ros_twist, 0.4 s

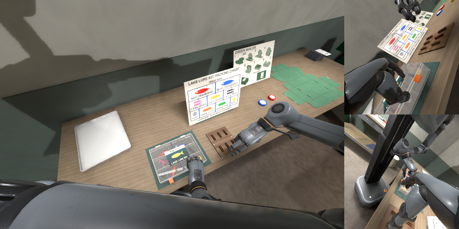R 377 -300 155, -6 5 -100, -50 86 7, 96, tips 17 -13 122, 29 105 124, 6 107 125, -13 40 66. L 292 -77 67, 40 22 -89, -92 5 -40, 24, tips 17 -19 124, 26 -74 125, 6 -44 75, -13 -40 66. Base. Head 6 54. Camera 123 7 728, 58 6 -81, 10 -99 0

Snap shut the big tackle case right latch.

right_twist: {linear: {x: 0.000, y: 0.000, z: 0.000}, angular: {x: 0.00, y: 0.00, z: 0.00}}
right_gripper: {position: 0.096}
right_thumb: {thumb_x: 0.000, thumb_y: 0.000, thumb_z: 0.000}
right_index: {index_x: 0.000, index_y: 0.000, index_z: 0.000}
right_middle: {middle_x: 0.000, middle_y: 0.000, middle_z: 0.000}
right_ring: {ring_x: 0.000, ring_y: 0.000, ring_z: 0.000}
left_twist: {linear: {x: -0.022, y: -0.028, z: 0.034}, angular: {x: -0.01, y: 0.09, z: -0.22}}
left_gripper: {position: 0.024}
left_thumb: {thumb_x: 0.000, thumb_y: 0.004, thumb_z: 0.000}
left_index: {index_x: 0.000, index_y: 0.000, index_z: 0.000}
left_middle: {middle_x: 0.000, middle_y: 0.000, middle_z: 0.000}
left_ring: {ring_x: 0.000, ring_y: 0.000, ring_z: 0.000}
cmd_vel: {linear: {x: 0.000, y: 0.000}, angular: {z: 0.000}}
head: {pan: 0.00, tilt: 0.00}
